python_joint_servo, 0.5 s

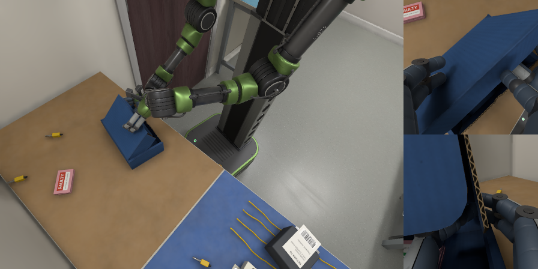R joints 3 2 46 133 -58 -54, 584 -180 895, 100 -7 2, -7 -99 -8, 0, tips 0 2 141, 12 15 145, -12 18 145. L joints -21 12 82 45 -84 45, 566 -72 959, 49 -38 -79, -74 -66 -14, 69, tips 0 46 145, 12 -39 146, -12 -39 146. Torso joints 776. Base. Camera 706 397 1620, -39 -34 -85, -76 64 10
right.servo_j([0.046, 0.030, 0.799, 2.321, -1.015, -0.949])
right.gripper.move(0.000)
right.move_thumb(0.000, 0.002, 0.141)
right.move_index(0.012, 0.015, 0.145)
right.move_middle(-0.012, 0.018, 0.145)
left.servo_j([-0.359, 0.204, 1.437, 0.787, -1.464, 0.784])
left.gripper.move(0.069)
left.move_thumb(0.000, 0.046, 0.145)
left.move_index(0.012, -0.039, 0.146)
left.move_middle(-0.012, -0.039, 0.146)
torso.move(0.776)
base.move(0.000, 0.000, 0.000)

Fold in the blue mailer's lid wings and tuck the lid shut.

right.servo_j([0.048, 0.028, 0.803, 2.317, -1.014, -0.945])
right.gripper.move(0.006)
right.move_thumb(0.000, -0.003, 0.141)
right.move_index(0.012, 0.020, 0.146)
right.move_middle(-0.012, 0.021, 0.146)
left.servo_j([-0.358, 0.204, 1.432, 0.780, -1.457, 0.783])
left.gripper.move(0.054)
left.move_thumb(0.000, 0.041, 0.145)
left.move_middle(-0.012, -0.037, 0.146)
